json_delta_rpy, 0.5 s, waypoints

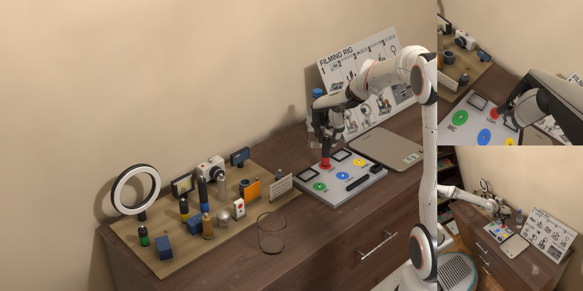R 616 -264 918, 0 0 -100, 100 1 0, 9, tips 20 45 177, 23 87 179, 10 63 99, -14 59 88, -31 58 79. Base. Camera -320 829 1862, 67 -49 -55, -62 -78 -7

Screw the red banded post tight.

{"arm": {"position": {"x": -0.2, "y": 0.8, "z": -0.3}, "rotation": {"roll": 0.0, "pitch": 0.1, "yaw": 0.0}, "grip": 0.08, "thumb": {"thumb_x": -11.7, "thumb_y": -0.6, "thumb_z": -0.8}, "index": {"index_x": 12.1, "index_y": -0.2, "index_z": -1.0}, "middle": {"middle_x": 0.0, "middle_y": -0.1, "middle_z": -0.4}, "ring": {"ring_x": 0.0, "ring_y": 0.0, "ring_z": 0.2}, "little": {"little_x": 0.5, "little_y": 0.0, "little_z": -0.5}}}
